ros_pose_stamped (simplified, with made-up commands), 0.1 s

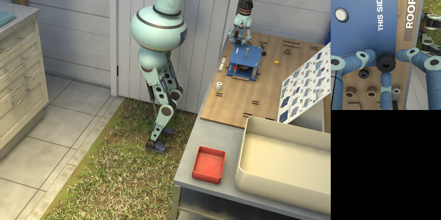R 410 -144 952, -1 0 -100, -85 53 1, 37, tips 0 -27 147, 23 13 146, -23 14 146. Base. Camera 460 -1946 1755, -18 79 -59, 96 27 8
pose: {position: {x: 0.4105, y: -0.1441, z: 0.9519}, orientation: {x: 0.487, y: -0.873, z: -0.002, w: 0.002}}
gripper: {position: 0.0367}
thumb: {thumb_x: 0.0000, thumb_y: -0.0266, thumb_z: 0.1466}
index: {index_x: 0.0226, index_y: 0.0130, index_z: 0.1464}
middle: {middle_x: -0.0228, middle_y: 0.0135, middle_z: 0.1461}
base: {forward: 0.0000, left: 0.0000, turn_left: 0.000}

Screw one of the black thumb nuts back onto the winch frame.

pose: {position: {x: 0.4103, y: -0.1440, z: 0.9520}, orientation: {x: 0.483, y: -0.875, z: -0.002, w: 0.002}}
gripper: {position: 0.0289}
thumb: {thumb_x: 0.0000, thumb_y: -0.0216, thumb_z: 0.1466}
index: {index_x: 0.0186, index_y: 0.0110, index_z: 0.1464}
middle: {middle_x: -0.0198, middle_y: 0.0115, middle_z: 0.1461}
base: {forward: -0.0001, left: -0.0002, turn_left: 0.000}
